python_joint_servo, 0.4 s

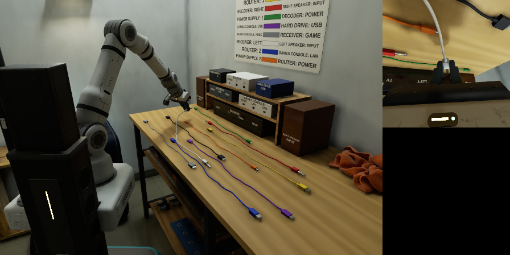R joints 27 29 104 -23 13 30, 632 -308 69, 48 -33 -81, 58 81 0, 13. Torso joints 353. Base. Camera -763 -423 491, 93 6 -36, 5 -100 -3
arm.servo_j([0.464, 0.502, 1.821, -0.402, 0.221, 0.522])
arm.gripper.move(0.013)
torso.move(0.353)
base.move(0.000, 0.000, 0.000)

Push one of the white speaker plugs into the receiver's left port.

arm.servo_j([0.467, 0.556, 1.713, -0.687, 0.378, 1.006])
arm.gripper.move(0.000)
